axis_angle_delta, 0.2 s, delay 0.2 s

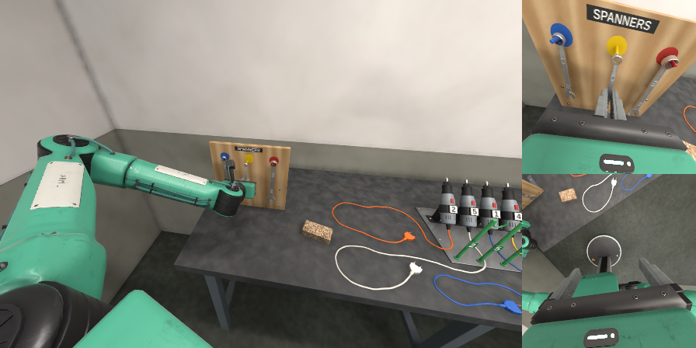R 396 -151 656, 0 0 -100, 0 -100 0, 110. L 623 386 205, 87 31 -38, 33 -94 0, 7. Base. Head 29 35. Camera 131 44 658, 72 40 -58, 48 -87 0

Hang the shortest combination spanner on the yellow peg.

right position: 0.0 0.0 0.0
left position: 0.5 0.1 -0.1; rotation: -0.28 0.96 -0.01 3.6; gripper: 0.0
base: 0.0 0.0 0.0
head: -0.1 -0.1
